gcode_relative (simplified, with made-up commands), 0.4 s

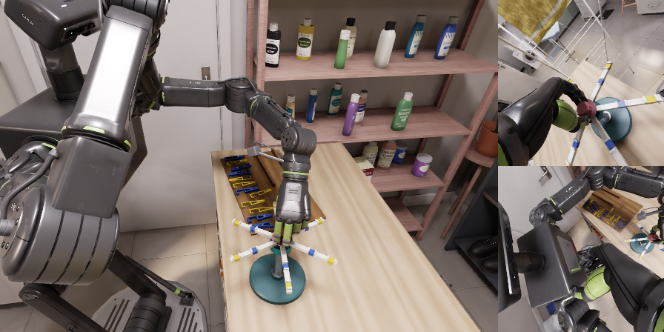R 172 -92 528, -82 1 -57, 42 68 -60, 49, tips 15 15 124, 21 79 125, 4 79 125, -12 80 122, -27 82 110. L 511 -71 185, 1 0 -100, 2 100 0, 25, tips 15 -25 124, 24 -66 125, 6 -66 126, -10 -42 57, -22 -41 52. Base. Camera 488 -596 759, -9 80 -59, 99 13 2

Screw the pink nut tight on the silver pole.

T1 G91 G1 X0.0 Y-0.5 Z0.0 A0.0 B0.0 C0.0 S49.6
T2 G91 G1 X1.2 Y-1.0 Z-0.5 A0.2 B0.1 C-35.7 S10.6
